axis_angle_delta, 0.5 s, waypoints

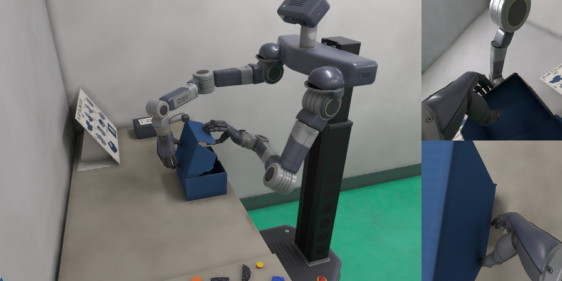R 547 -72 112, -41 -54 -73, 28 69 -67, 83, tips 14 -2 125, 21 96 126, 4 96 126, -13 96 121, -27 95 107. L 420 -55 188, 98 -1 -21, -21 3 -98, 55, tips 16 -13 124, 21 -84 124, 4 -82 124, -12 -79 122, -29 -87 110. Base. Camera 747 1167 816, -24 -86 -46, -96 28 -2

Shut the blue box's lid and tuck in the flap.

right position: -0.5 -0.1 -0.3; rotation: 0.48 -0.33 -0.81 7.6; gripper: 8.3; thumb: 0.2 0.0 0.0; index: 0.0 0.0 0.0; middle: 0.0 0.0 0.0; ring: 0.0 0.0 0.0; little: -0.1 0.2 -0.1
left position: -1.5 0.0 -2.3; rotation: 0.03 1.00 -0.01 7.7; gripper: 6.1; thumb: 0.0 0.4 0.1; index: 0.0 -0.1 0.1; middle: -0.1 -0.2 0.1; ring: 0.0 -0.9 0.0; little: 0.2 0.0 0.0
base: 0.0 0.0 0.0
